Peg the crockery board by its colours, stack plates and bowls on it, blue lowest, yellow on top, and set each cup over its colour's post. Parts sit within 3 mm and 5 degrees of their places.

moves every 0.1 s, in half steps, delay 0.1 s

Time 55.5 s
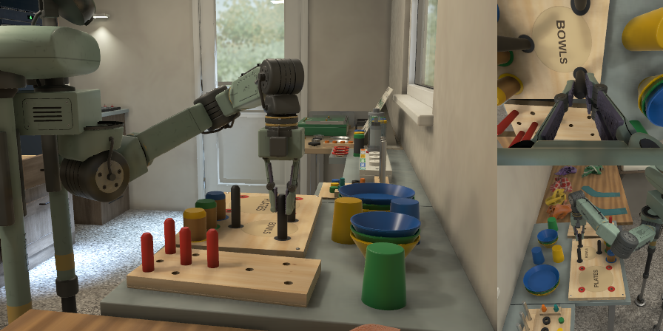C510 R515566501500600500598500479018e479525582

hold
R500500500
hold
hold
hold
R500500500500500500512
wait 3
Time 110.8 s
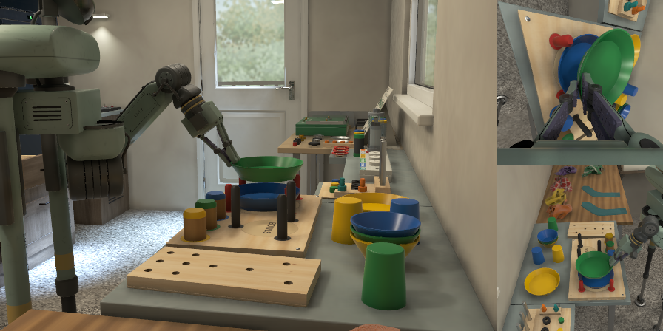C510 R486561574556582488580443483006e390570608

R496530500e488530492
R500514500
hold
hold
hold
R498518498500500498500
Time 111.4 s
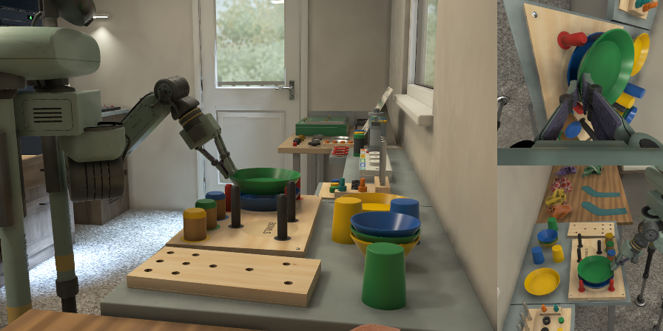C510 R485563574556582488580443483006e389573607

R498536498500500496500
R500536498
R500524500
R498512500
hold
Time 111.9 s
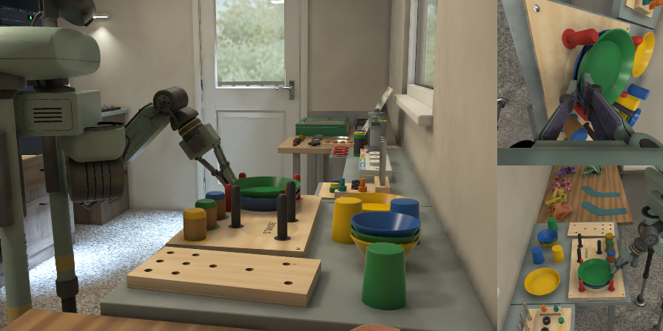C510 R485571573557581488579442483006e387581604

hold
hold
R500500500500500500514
hold
hold
hold
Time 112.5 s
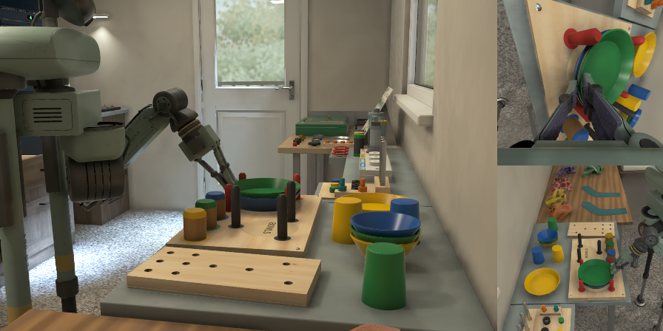C510 R485571573557581488579442483014e387581604

hold
hold
R496492502
R486478504
R486464504e492470506
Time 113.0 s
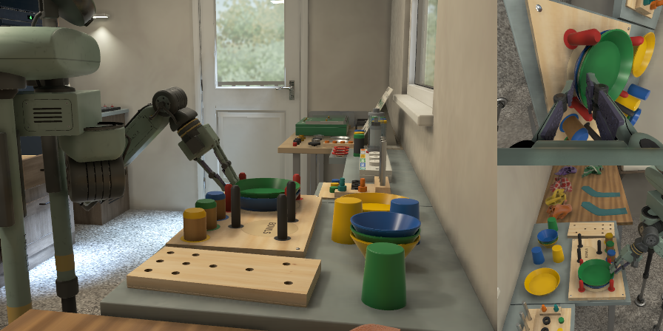C510 R484569574557581488579442483020e386580605

R500458500e504456512
R530460496e530448522
R564470492e560444528
R590482488e580448530
R598494486500500500500e586462526
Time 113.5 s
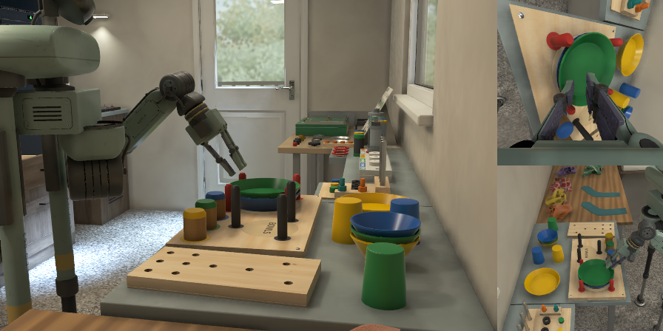C510 R495560572557581488580442483020e397567610

R604502486e588468520
R604504488e588470512
R604504486e590472506
R606506486e592474500
R606508486e588478496
